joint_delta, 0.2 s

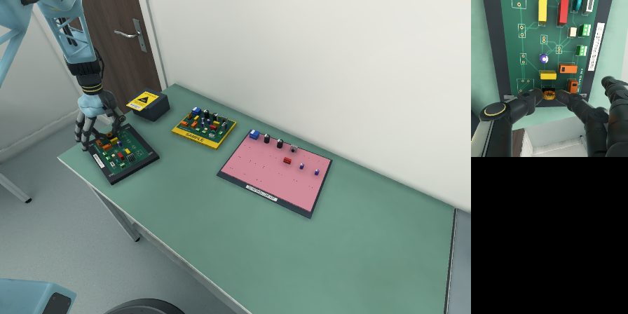R joints 16 55 35 96 -34 44 -102, 732 126 49, -8 8 -99, -71 69 11, 20, tips 0 -23 175, 30 95 176, 0 20 178, -30 97 176. Torso joints 561. Camera 96 -399 674, 66 4 -75, 7 -100 1

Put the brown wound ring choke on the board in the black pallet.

R500503499499499499500485t500507498i500500500m500488496r500500500
